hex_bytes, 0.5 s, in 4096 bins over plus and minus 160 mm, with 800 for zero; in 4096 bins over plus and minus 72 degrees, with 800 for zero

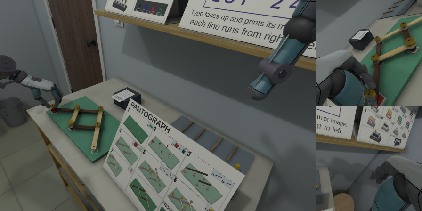R 192 87 174, 0 100 -1, 100 0 7, 119, tips 21 -14 152, 30 130 154, 6 130 155. L -525 542 730, 8 100 3, -92 9 -38, 15, tips 21 -41 153, 34 -76 154, 8 -77 154. Base. Camera 609, 3 58 81, 100 -6 0

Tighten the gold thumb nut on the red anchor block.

8008008008008008000008008008008008008008008008007DD7F38067FF868CC9FFF80678D7C57FA8447EB7FA83C7EC800800800
